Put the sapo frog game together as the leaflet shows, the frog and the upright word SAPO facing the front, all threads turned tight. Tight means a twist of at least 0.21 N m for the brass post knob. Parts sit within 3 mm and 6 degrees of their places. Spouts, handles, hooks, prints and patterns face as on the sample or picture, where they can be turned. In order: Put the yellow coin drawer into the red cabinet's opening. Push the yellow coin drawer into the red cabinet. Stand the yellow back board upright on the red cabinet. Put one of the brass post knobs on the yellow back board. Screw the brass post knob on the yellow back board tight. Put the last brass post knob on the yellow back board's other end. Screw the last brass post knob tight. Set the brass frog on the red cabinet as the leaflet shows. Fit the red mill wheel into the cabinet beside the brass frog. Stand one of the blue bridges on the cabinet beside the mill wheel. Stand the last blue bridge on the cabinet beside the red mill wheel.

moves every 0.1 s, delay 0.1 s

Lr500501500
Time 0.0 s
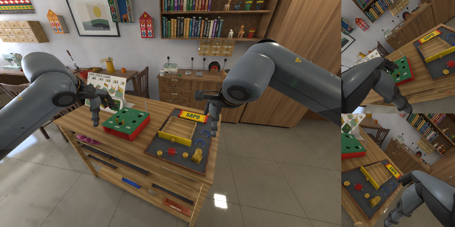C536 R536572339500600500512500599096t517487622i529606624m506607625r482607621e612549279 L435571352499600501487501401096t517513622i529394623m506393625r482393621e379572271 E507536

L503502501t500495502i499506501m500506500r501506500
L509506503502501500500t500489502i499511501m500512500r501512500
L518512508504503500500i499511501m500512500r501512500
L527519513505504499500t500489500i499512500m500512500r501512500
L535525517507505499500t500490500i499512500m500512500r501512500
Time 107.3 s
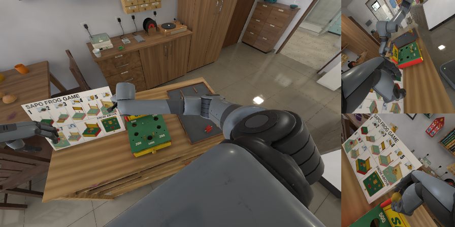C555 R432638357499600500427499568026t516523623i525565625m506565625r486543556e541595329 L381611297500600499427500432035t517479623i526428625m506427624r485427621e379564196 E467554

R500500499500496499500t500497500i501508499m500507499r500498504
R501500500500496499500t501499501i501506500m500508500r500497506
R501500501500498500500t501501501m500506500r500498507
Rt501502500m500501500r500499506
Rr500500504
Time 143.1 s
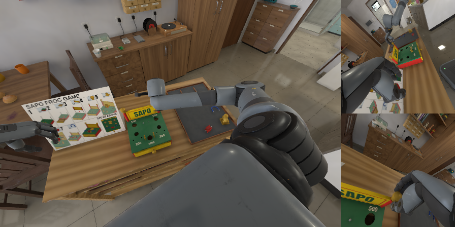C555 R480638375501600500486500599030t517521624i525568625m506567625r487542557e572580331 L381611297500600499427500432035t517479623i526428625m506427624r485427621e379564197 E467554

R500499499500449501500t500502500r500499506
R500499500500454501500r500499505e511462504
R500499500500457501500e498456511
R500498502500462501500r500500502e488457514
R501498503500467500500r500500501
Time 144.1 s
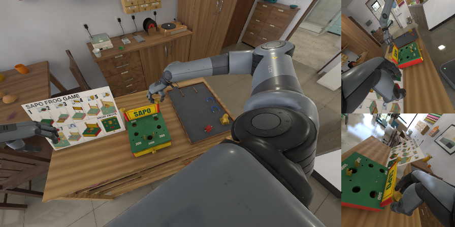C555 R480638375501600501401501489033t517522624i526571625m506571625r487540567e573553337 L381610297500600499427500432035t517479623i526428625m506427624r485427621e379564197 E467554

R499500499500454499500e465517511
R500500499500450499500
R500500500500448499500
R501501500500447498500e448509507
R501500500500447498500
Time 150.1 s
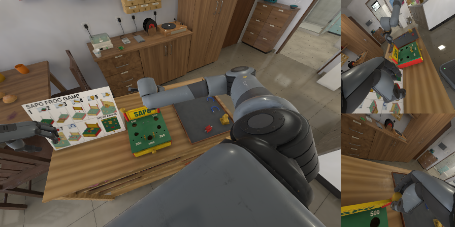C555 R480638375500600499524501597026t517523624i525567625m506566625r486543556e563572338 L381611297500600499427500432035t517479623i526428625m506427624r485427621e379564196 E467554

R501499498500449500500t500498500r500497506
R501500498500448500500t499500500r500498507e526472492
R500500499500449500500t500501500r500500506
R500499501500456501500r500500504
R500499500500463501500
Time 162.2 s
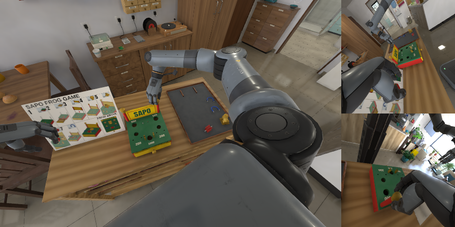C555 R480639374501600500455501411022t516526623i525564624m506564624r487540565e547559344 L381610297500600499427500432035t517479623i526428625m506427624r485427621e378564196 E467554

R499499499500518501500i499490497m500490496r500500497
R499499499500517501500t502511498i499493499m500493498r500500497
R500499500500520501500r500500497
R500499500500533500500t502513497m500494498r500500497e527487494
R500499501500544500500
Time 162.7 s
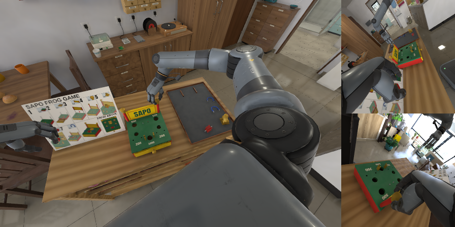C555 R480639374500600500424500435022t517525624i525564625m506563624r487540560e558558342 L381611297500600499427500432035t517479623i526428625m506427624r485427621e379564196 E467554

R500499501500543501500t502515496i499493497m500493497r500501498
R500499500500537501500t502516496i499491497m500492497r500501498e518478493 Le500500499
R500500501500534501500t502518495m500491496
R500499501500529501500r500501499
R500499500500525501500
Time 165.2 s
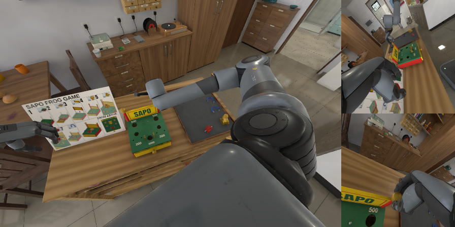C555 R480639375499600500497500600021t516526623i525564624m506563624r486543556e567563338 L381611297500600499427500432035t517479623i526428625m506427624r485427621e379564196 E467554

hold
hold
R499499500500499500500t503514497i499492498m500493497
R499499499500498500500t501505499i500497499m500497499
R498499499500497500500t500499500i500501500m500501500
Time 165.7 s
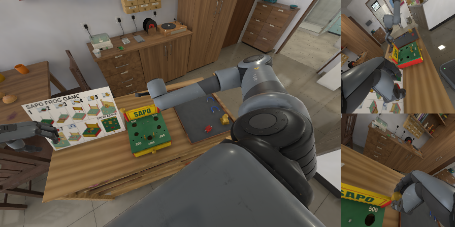C555 R480639375499600500495500600021t517526623i525564625m506563624r486543556e568563338 L381611297500600499427500432035t517479623i526428625m506427624r485427621e379564197 E467554

R498499499500496500500t500499500i500501500m500501500
R498499499500492500500t500499500i500502500m500502500
R498499499500489499500t500498500i500502500m500501500
R499499499500490499500t500496500i501505500m500505500r500500501
R501500500500494500500t500497500m500506499r500499505
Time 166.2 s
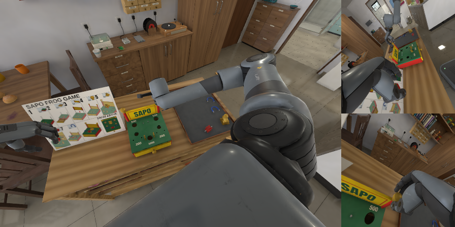C555 R479638375500600500480500598029t517522623i525568625m506568625r486543556e570561338 L381611297500600499427500432035t517479623i526428625m506427624r485427621e379564197 E467554

Rt500499500i500504500
Rt500501500m500502500r500499505
Rr500499505
Rr500499505
Rt500503500i500497500m500498500
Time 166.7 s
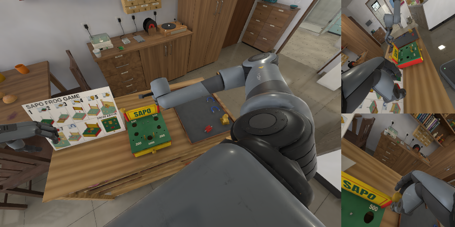C555 R479639375500600500478500598034t517522623i526572625m506572624r487541564e571561337 L381611297500600499427500432035t517479623i526428625m506427624r485427621e379564196 E467554

Rt500504500i500495500m500495500
Rt500504500r500500501
Rt500504500i500495500m500495500
R500500500500501500500t500498500i500495500m500495500
R500500500t500498500i500495500m500498500
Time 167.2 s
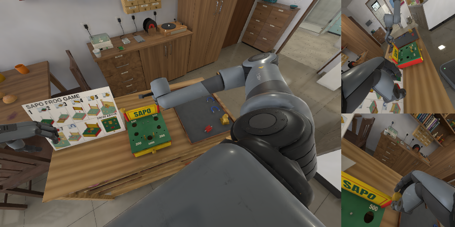C555 R479639375500600500478500598024t517525624i525565625m506567625r487540567e571561337 L381611297500600499427500432035t517479623i526428625m506427624r485427621e379564197 E467554

Rt500501500i500499500m500499500
Rt501516496i499493497m500493497r500500499
R501500499500501500500t503530490i499487495m500487494r500500497
Ri499486495m500486494
R500500500500501500500t503527491r500500497
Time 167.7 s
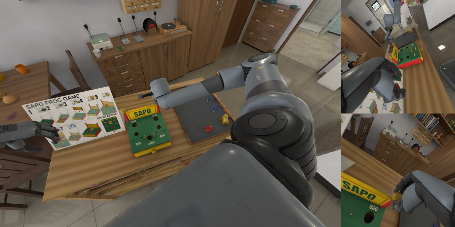C555 R479639375500600500480500598020t517527623i525563624m506565624r487540565e571561337 L381611297500600499427500432035t517479623i526428625m506427624r485427621e379564197 E467554

R501499500500502500500r500500497
R501499500500502500500r500500497
R501500500500503500500t504528490i499485495m500485494r500500497
R501500500500506500500t504532487i499484494m500483492r500500497
R501500500500508500500t505536485i499482493m500481492
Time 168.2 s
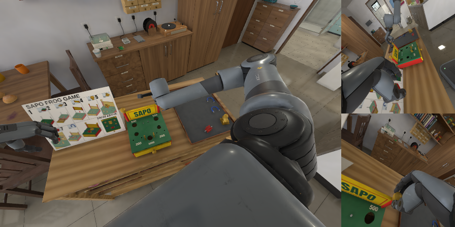C555 R479639375500600500486500599020t516528623i525562624m506565624r487541560e570562338 L381611297500600499427500432035t517479623i526428625m506427624r485427621e379564197 E467554

R501500500500509500500t506537484i498481493m500480491r500501498
R501500500500510500500r500501498
R502500500500511500500t508537483
R502500500499511500500
R502500500499511500500t509537483r500501499
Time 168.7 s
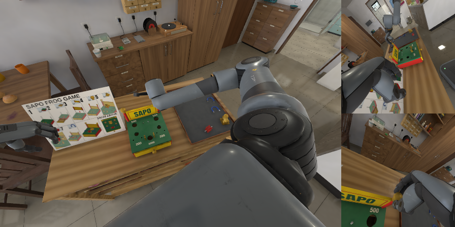C555 R479639375499600500502500600019t513528623i525561624m506565624r487541557e567564338 L381611297500600499427500432035t517479623i526428625m506427624r485427621e379564196 E467554

R502500500500510500500
R502500500500510500500
R502500500500508500500
R502500500500506499500t511537483m500479490
R502500500500504499500
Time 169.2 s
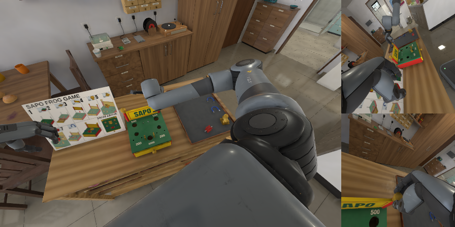C555 R479639375499600501519499598019t513528623i525561624m506565624r486542556e563567339 L381611297500600499427500432035t517479623i526428625m506427624r485427621e379564196 E467554

R502500500499504500500
R502500500499504500500
R502500500500504500500
R502500500500504500500e496497502
R502500500500505500500t512538483e497497502
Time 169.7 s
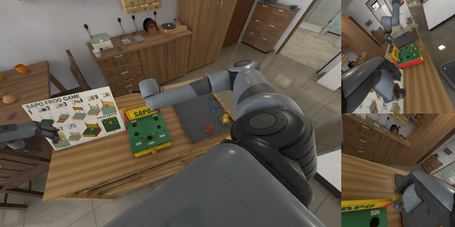C555 R479639375499600500524500597019t513528623i525561624m506565624r486542556e562568339 L381611297500600499427500432035t517479623i526428625m506427624r485427621e379564196 E467554

R502500500500505500500e497501501
R502500500500504500500
R501500500500499500500
hold
hold
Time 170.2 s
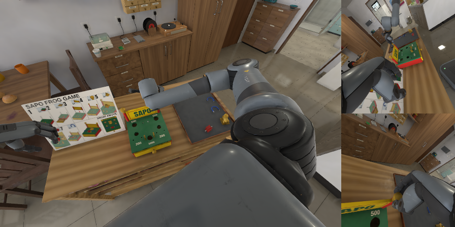C555 R479638375499600501526499597019t514528623i525561624m506565624r486542556e561567340 L381610297500600499427500432035t517479623i526428625m506427624r485427621e379564196 E467554

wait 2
Rt508526491i499488495m500486494
Rt502506499i500497499m500497499
Rt500499500i500501500m500501500
Rt500499500i500501500m500501500
Rt500499500i500502500m500502500
Rt501499500i500502500m500502500
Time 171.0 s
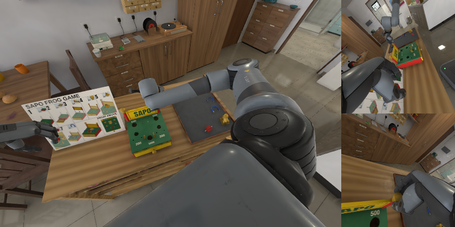C555 R479638375499600501526499597024t514525623i525564625m506567625r486542556e561567340 L381610297500600499427500432035t517479623i526428625m506427624r485427621e379564197 E467554

Rt501495500i501508500m500506500r500499502
Rt502489500i501515500m500511500r500499505
Rt502492500i501512500m500508500r500499505
Ri501506500r500499506
Rt501500500r500499505
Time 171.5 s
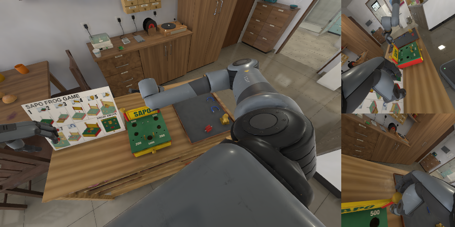C555 R479638375499600501526500596045t516516623i526578625m506577625r487541561e561567340 L381610297500600499427500432035t517479623i526428625m506427624r485427621e379564196 E467554

Rr500499504
hold
Rr500500501
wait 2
R500498500
R500494500
R500490500
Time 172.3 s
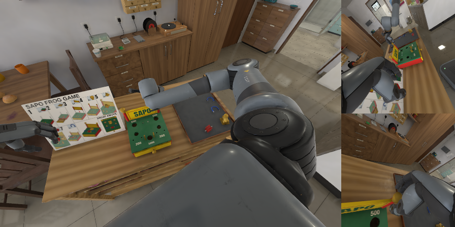C555 R479638375499600501526500596045t517516623i526578625m506577625r487540566e561567340 L381610297500600499427500432035t517479623i526428625m506427624r485427621e379564197 E467554

R500487499
R500486499
R501488500
R501492500
hold
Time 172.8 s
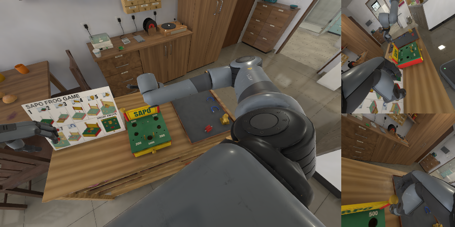C555 R479632375499600501526500596045t517516623i526578625m506577625r487540566e562564340 L381610297500600499427500432035t517479623i526428625m506427624r485427621e379564197 E467554

hold
hold
R499500500e501508498
R499499500e503527492
R500500500e503537488
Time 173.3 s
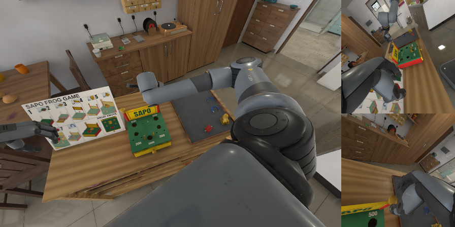C555 R479630375499600500526500596045t517516623i526578625m506577625r487540566e563569339 L381610297500600499427500432035t517479623i526428625m506427624r485427621e379564197 E467554

Re501539485
Re498540483
R500500500501500500500e496541480
R500500500e492540478
Re489539476
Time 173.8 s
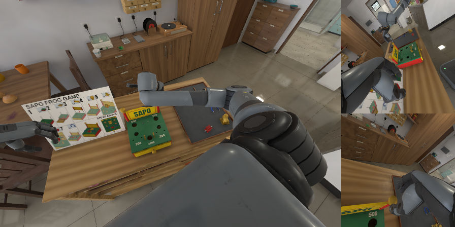C555 R479631375499600500526500596045t517516623i526578625m506577625r487540566e561591328 L381611297500600499427500432035t517479623i526428625m506427624r485427621e379564196 E467554

Re486537474
Re482535472
R500500500e479532471
Re477529470
R500500500e474526469
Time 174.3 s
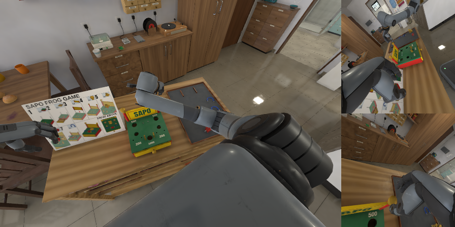C555 R479631375499600500526500596045t517516623i526578625m506577625r487540566e551610313 L381611297500600499427500432035t517479623i526428625m506427624r485427621e379564197 E467554

Re472522469
R500501500e476516474
Re487508486
R501500500
hold
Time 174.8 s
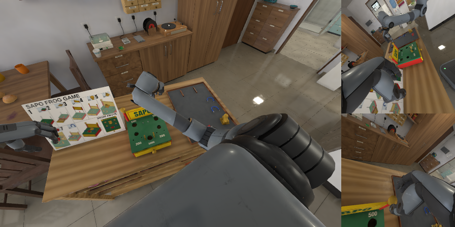C555 R479631375499600500526500596045t517516623i526578625m506577625r487540566e542617303 L381611297500600499427500432035t517479623i526428625m506427624r485427621e379564197 E467554

hold
R507501500500502500500t500499500i500501500m500501500
R515503499500505500500t500493500i501506500m500507500
R529507498500508500500t500489500i501510500m500510500
R542510498500512500500t500491500
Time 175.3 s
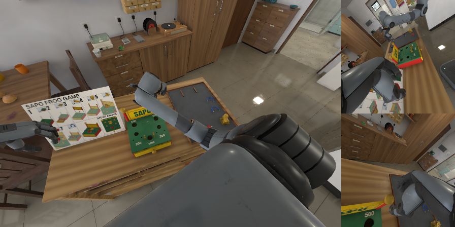C555 R484632375499600500531500595053t517512623i527582625m506582625r487540566e543617301 L381610297500600499427500432035t517479623i526428625m506427624r485427621e379564197 E467554

R553511497500515500500
R560513497500517499500m500502500
R562514497500518499500e528503479
R561514497500518500500
R561514497500517500500
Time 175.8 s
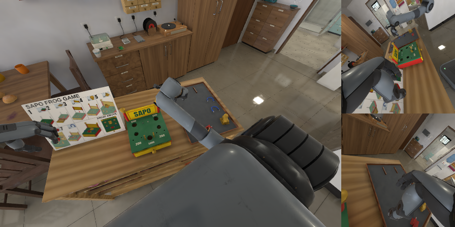C555 R518640373499600501561500579066t517505623i527588625m506588625r487540566e559620288 L381610297500600499427500432035t517479623i526428625m506427624r485427621e379564197 E467554

R562514497499517499500
R561514497499518499500
R561514497500518500500e517497483
R561514497500518500500e517496485
R561514497500518499500
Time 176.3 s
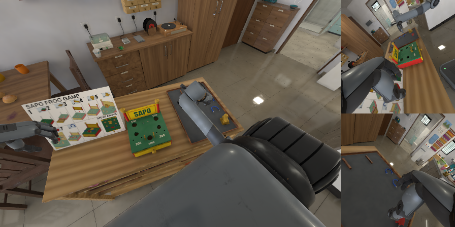C555 R549647371499600500582501557066t517505623i527588625m506588625r487540566e567620279 L381611297500600499427500432035t517479623i526428625m506427624r485427621e379564197 E467554

R562514497500518499500
R562514497500517499500
R559515497500516499500
R554516497500516500500e509497500
R542516498500513500500
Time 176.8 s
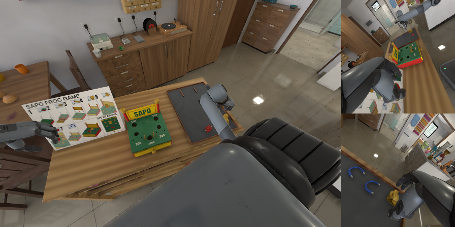C555 R583655369500600500596500527066t517505623i527588625m506588625r487540566e572619274 L381611297500600499427500432035t517479623i526428625m506427624r485427621e379564197 E467554

R531515499500509499500
R517512499500505499500
R506509500
R501505500
hold
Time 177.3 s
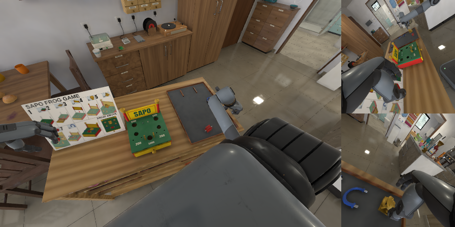C555 R594662369500600499599500515066t517505623i527588625m506588625r487540566e574618275 L381610297500600499427500432035t517479623i526428625m506427624r485427621e379564196 E467554

hold
R499504499t500504500i500497500m500497500
R498510498500499500500t500506500i499495500m500495500
R499515498i499495500m500495500
R499518499501499499500t500505500i499495500m500495500
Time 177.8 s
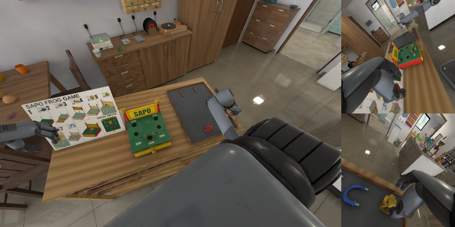C555 R594665368500600500599500516059t517509623i527584625m506585625r487540566e574618274 L381610297500600499427500432035t517479623i526428625m506427624r485427621e379564197 E467554

R499518499t500504500i500495500m500495500
R500516499500500500500t500504500i500495500m500495500
R500511500t500504500i500495500m500495500
R500507500t500504500i500495500m500494500
R500503500t500504500i500495500m500495500
